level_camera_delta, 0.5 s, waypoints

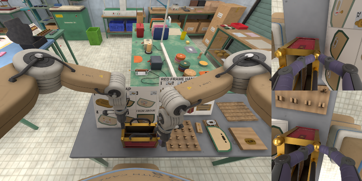R 121 567 175, 0 100 0, 12 0 -99, 9, tips 0 -13 145, 0 12 145. L -71 565 258, 0 100 0, -11 0 99, 5, tips 0 11 143, 0 -11 144. Base. Head 0 48. Camera 729, 0 74 67, 100 0 0

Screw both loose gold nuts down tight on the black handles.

R500501500500625500491t500522488i500467480 L499503500500625500495t500499500i500506499 B500500500
